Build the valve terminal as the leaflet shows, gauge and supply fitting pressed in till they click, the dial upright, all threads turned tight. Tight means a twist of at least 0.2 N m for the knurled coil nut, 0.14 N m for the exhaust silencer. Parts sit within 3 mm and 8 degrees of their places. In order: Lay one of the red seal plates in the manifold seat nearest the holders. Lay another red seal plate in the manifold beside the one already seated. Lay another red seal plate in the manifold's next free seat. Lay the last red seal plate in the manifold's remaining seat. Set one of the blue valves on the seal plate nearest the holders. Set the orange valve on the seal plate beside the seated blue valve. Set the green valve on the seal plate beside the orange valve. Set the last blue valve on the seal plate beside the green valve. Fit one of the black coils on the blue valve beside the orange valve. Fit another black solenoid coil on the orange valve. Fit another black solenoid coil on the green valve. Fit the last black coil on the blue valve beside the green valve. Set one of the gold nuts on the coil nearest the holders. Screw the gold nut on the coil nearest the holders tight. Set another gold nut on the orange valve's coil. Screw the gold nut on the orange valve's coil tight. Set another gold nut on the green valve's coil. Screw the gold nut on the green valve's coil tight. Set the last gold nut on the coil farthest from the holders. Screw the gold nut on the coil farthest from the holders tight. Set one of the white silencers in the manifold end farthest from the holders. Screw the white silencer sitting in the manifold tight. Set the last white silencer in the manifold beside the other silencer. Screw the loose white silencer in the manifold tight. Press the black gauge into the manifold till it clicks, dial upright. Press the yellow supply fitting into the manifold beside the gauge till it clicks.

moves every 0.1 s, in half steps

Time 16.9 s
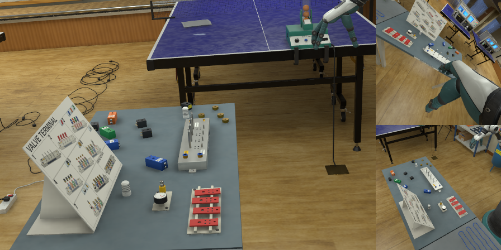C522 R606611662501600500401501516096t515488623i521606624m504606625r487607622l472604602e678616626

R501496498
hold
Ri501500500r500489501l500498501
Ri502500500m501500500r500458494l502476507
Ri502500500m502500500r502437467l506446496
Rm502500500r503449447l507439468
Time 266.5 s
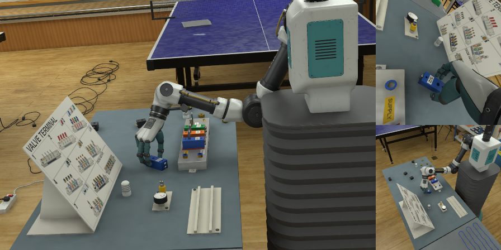C522 R455699667501600500436500423043t514518625i523576626m506576625r490541566l479539559e544663671

hold
Rt500513500i500486500m500488500
Rt500502499i500497499
R502498499t501515495i499492497m500495497r500500499l500500499
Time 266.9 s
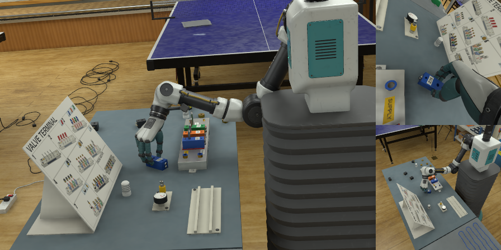C522 R455699667501600500436500423026t515524625i524566626m506566626r490541566l479539559e544663671

Rt503529489i498487495m500490494r500500497l500500497
Rt504538484i498483494m499486493l501500497
Rt504536485i498482494m499485493r500500497
R501488498m499484494r500500497l501501498
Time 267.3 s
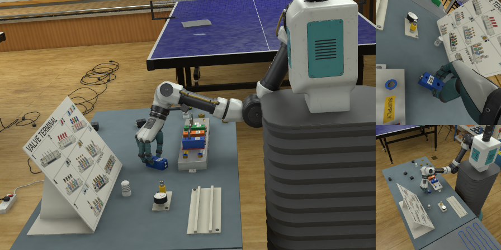C522 R455699668501600500436500423024t514528624i524566626m506567625r490541562l479539556e544663671

R501476498l501500498
R501452498r500500497l500500498
R502426499t505534486m499483493l500500498
R505406505r500501497l500500498
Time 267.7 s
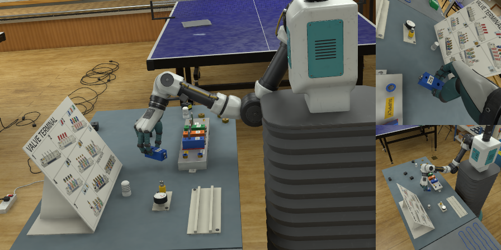C522 R455687668500600500436500423024t515528624i525566626m506567625r490540559l479540554e542662671

R510396514500496500500
R523406533500488500500i496481493m499484493l500501498
R537420560500482500500r499501498
R551444583499476498500
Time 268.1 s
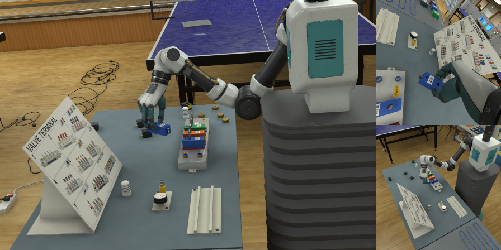C522 R461669677500600500444500417024t515528624i523566626m505566625r490542557l478541552e539659682

R561470602498470501500
R567488610498466501500
R568496612499466498500
R567498610499466498500
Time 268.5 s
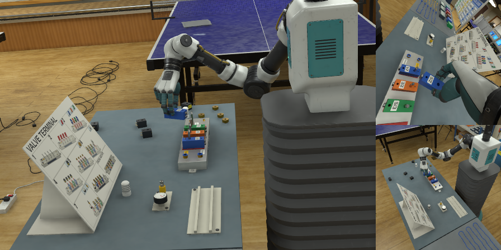C522 R475667701500600500466500406024t515528624i523566626m505566625r490542556l478541551e550652714

R566498608500466500500
R563498603500468500500
R556498593500472500500
R544496573500478500500
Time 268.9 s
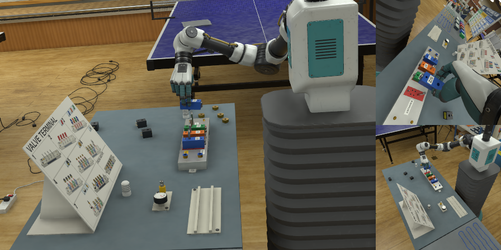C522 R488667722499600500488500401024t515528624i523566626m505566625r490542556l478541551e563637735

R529496548500486500500
R514496523499492498500
R506496507
hold
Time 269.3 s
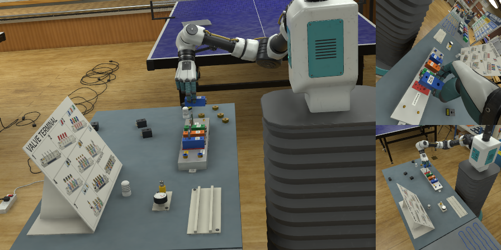C522 R491667727500600499493499400024t515528624i523566626m505566625r490542556l478541551e565633738

hold
R498500492502500499500
R492504488
R493510489502498501500
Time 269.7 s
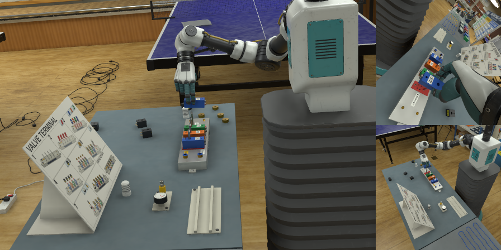C522 R490668726500600500493500400024t515528624i523566626m505566625r490542556l478541551e564635737

R497512495
R501510496
R501504498
R501500498
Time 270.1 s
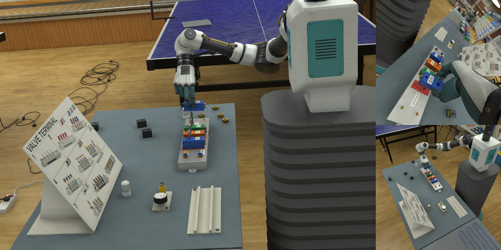C522 R489671726500600500494500400024t515528624i523566626m505566625r490542556l478541551e563637735

hold
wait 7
R504496499500498500500t503534486r500501500l500501499
R504498499500496500500
R503502497
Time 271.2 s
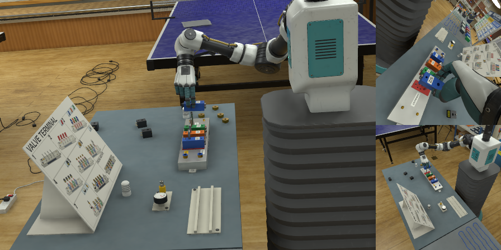C522 R490671726500600500495500400024t515528624i523566626m505566625r490542556l478542551e563637735

R501504498
R501506498
R501506498
R501506498
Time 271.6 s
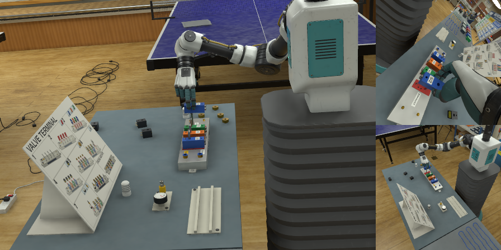C522 R490673726500600500496500400024t514528624i523566626m505567625r490543556l478542551e563638734

R501504498
hold
R501498498
hold
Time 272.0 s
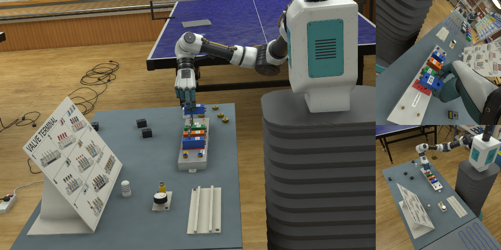C522 R490674726500600500496500400024t514528624i523566626m505566625r490543556l478542551e563638734

hold
R501504498
R501512498
hold
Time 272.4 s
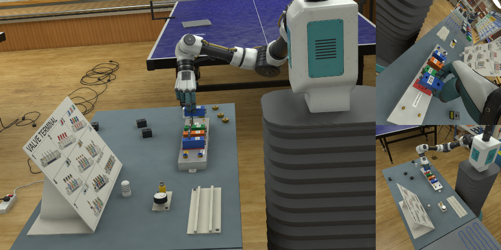C522 R490676726500600500496500400024t514528624i523566626m505567625r490543556l478542551e563639733

hold
R501496498
hold
R501498498
R501510498
R502526499
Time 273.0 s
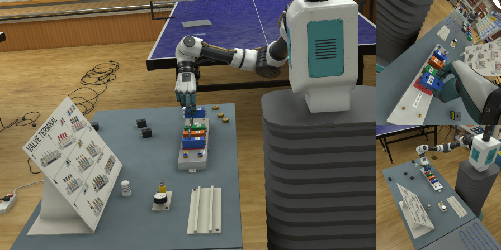C522 R490678726500600500496500400024t514528624i523566626m505566625r490543556l478542551e563640733

R502532499502502499500
R501530498
R501528498500502500500
R502524499
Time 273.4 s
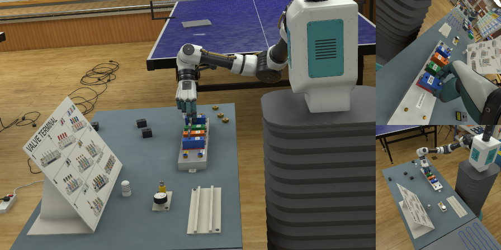C522 R490686726500600500495500400024t514528624i523566626m505567625r490543556l478542551e563643730

R502518499
R501512498
R501508498
R501504498
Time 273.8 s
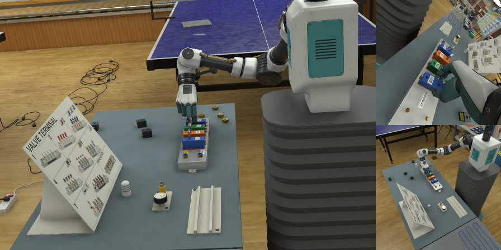C522 R490689726500600500494500400024t514528624i523566626m505567625r490543556l478542551e563645728

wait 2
R502498499t503527491i499486496m500488496
Rt501509498i500495499m500496499
Rt500499500i500501500m500501500
Rt500497500i500503500m500503500
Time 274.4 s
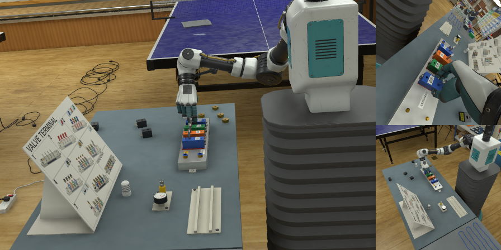C522 R490689726500600500495500400026t514526625i523567626m505567625r490543556l478542551e563645728

Rt500495500i499505500m500505500
Rt500492500i500507500m500508500r500499502l501498504
Rt501494500m501509500r500498506l500499503
Rt501498500i501502500m501508500r500499504l501498506
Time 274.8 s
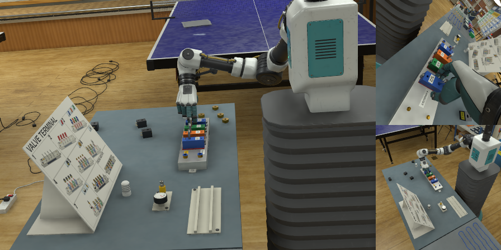C522 R490690726500600500494500400040t515519624i523575626m505573625r490541560l478540554e563645728

R500494494m501508500r500499503l500499503
R502482491r500500502l500500502
R502466491m502508501r500500502l500500502
R502442491m502508501r500500502
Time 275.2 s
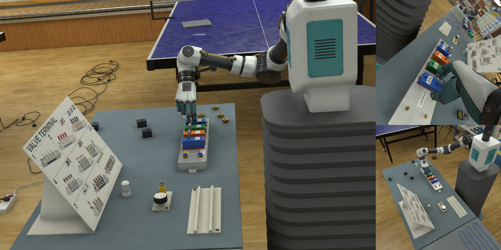C522 R490686726500600500494500400041t515520624i523574626m506578625r490541563l478540557e563644729

R500422494501502502500r500500502
R485420504500518500500m501502500r500500502l501500502
R466434511500536500500m499494500r500500502
R449462518500554500500m499493500
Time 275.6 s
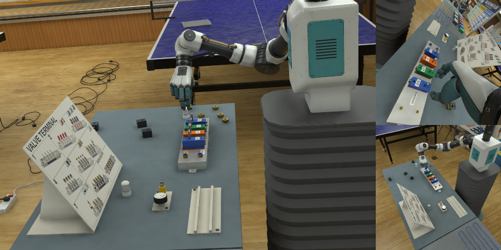C522 R486672727500600501480501402042t515520624i523574626m507580625r490541565l479539559e563637735

R441486518498566501500m499494500r500499501
R441496518498564501500
R448498516500556500500
R465498509500540500500
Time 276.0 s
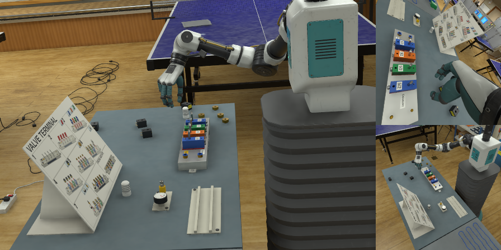C522 R473671732501600500436500423039t515520624i523574626m506574625r490540566l479539559e561638733

R480496503501524502500
R492496500501510502500
hold
hold
hold
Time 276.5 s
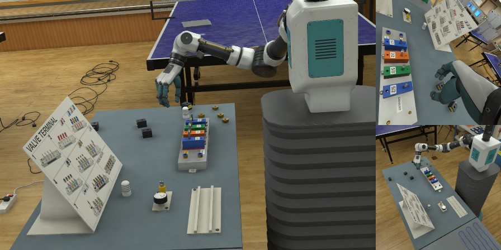C522 R471671732500600499431500428039t515520624i523574626m506574625r490540566l479539559e560639733

B500497500
B499491500
B498485501
B498480501
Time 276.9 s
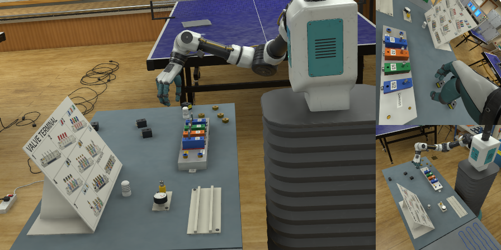C522 R471670735501600500431500427039t515520624i523574626m506574625r490540566l479539559e561639736

B497474501
B496469501
R501496498 B496465501
B496461501
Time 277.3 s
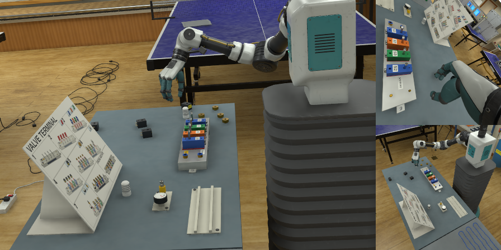C522 R473671748500600500431500427039t515520624i523574626m506574625r490540566l479539559e563639749

B495458502
B495456502
B495454502
B495453501
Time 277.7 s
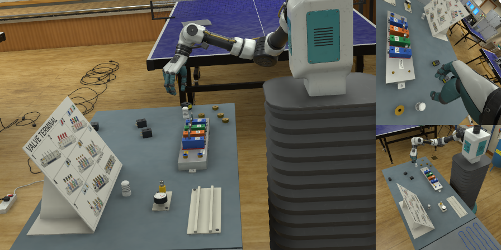C522 R476671769500600500432500427039t515520624i523574626m506574625r490540566l479539559e565639768

B495453501
B495455502
B495457502
R501496496 B495459501
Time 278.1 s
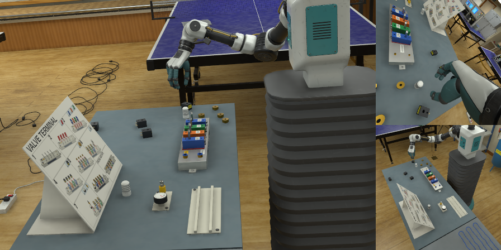C522 R479671788500600500432500426039t515520624i523574626m506574625r490540566l479539559e568639787

B496462501
B496466501
B496471501
B497476501
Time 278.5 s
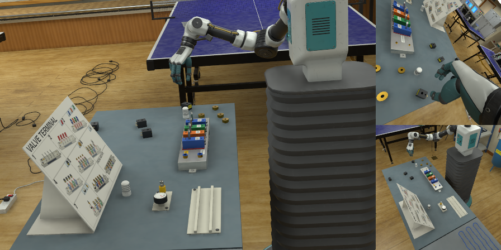C522 R481671802500600499432500426039t515520624i523574626m506574625r490540566l479539559e570639802

B498481501
B499487501
B499493500
hold
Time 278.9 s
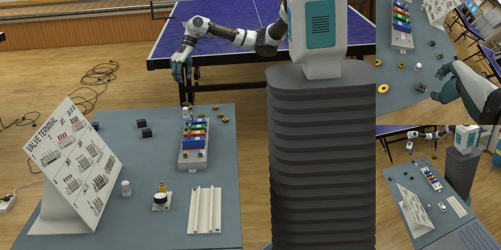C522 R482671807500600500433500426039t515520624i523574626m506574625r490540566l479539559e571639808

hold
hold
hold
hold
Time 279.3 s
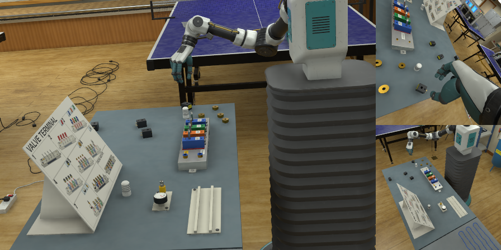C522 R482671806500600500433500426039t515520624i523574626m506574625r490540566l479539559e571639808

R501508498t500499500i500501500m500501500
R503522495
R504542491
R504558491
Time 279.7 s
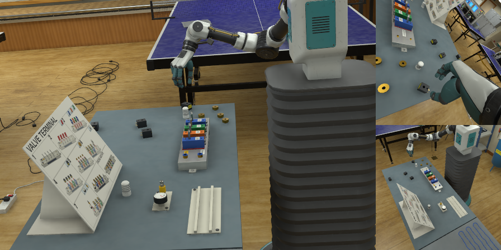C522 R482678806500600499433500426041t515519624i523575626m506575625r490540566l479539559e572641807

R504562491
R502554493501502502500
R502538493
R503522495
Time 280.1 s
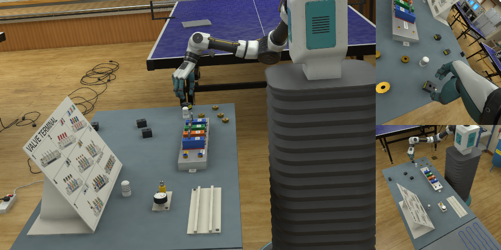C522 R483688805500600499432500427041t515519624i523575626m506575626r490540566l479539559e573646803

R501508498
hold
hold
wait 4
R501502496502498499500
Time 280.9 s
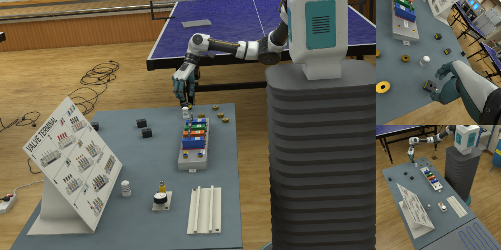C522 R483690805500600500432500427041t515519624i523575626m506575625r490540566l479539559e573647802

R501510496502496499500
R499520496502494499500
R499528498500494500500
R501528498500496500500
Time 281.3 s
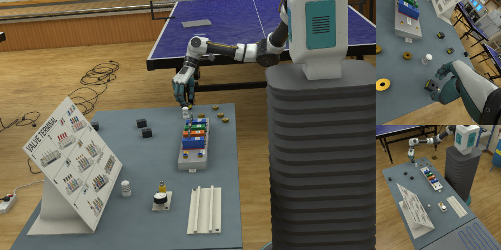C522 R482694804500600500435500424041t515519624i523575626m506575626r490540566l479539559e571648799

R501526498
R501516498
R501508498
R501502498
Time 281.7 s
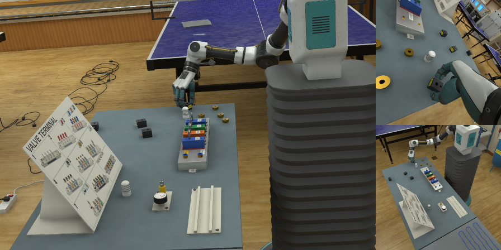C522 R482699804500600500435500424041t515519624i523575626m506575625r490540566l479539559e570650798

hold
hold
Rt500506500i500493500m500494500
Rt500512500i500487500m500488500
Rt500512500i500487500m500487500
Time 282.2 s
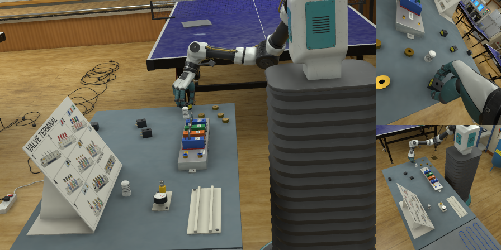C522 R482699804500600500435500424030t515524625i523569626m507570626r490540566l479539559e570650797

Rt500512500i500488500m500487500
Rt501506498i500496498m500498498
Rt502521493i498491496m499493495r500501498l500500498
Rt504534485i497486493m499488492r500500497
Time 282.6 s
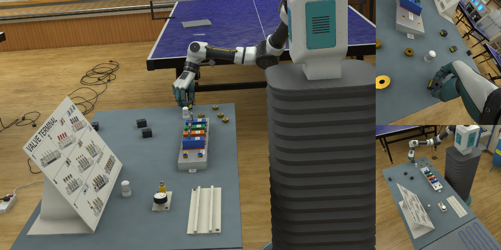C522 R482699804500600500435501424024t515525625i524564626m507565626r490540566l479539559e570650798

Rt504535485i497483494m499485493r500500497l501500497
R501494498t504535485i498480493m499483493r500500497
R501482498t504533486r500500497l501501498
R501466498r500500497l500500498
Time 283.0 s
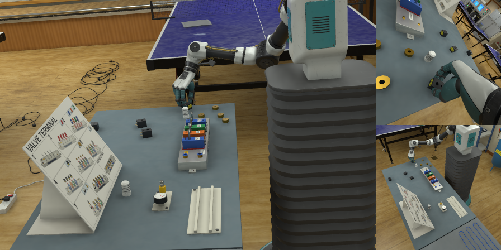C522 R482699804500600500435500424022t515528624i524565626m506565625r490540562l479540556e570650798

R501442498t504534486r500500497l500500498
R497422490
R481416468500506500500r500501497l500501498
R462424442500512500500
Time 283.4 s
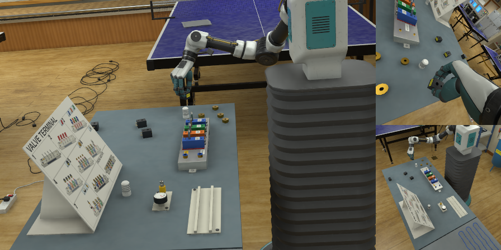C522 R480684802500600501434501425022t515528624i525564626m506565625r490540559l479540554e570647801

R443444420500518500500
R433460406500520500500r500501499l500501498
R430468401500522500500
R430470401500522500500
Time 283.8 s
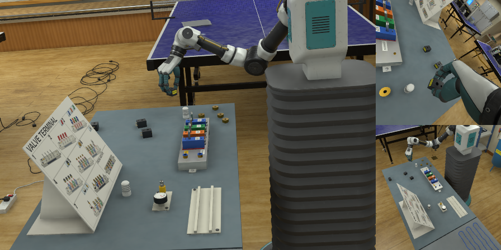C522 R469676786500600500425501434022t515528624i525564626m506565625r490541557l478541552e555653783

R430470401501522502500r499501499
R432470402501522502500
R441472412501520502500
R449474425501516502500
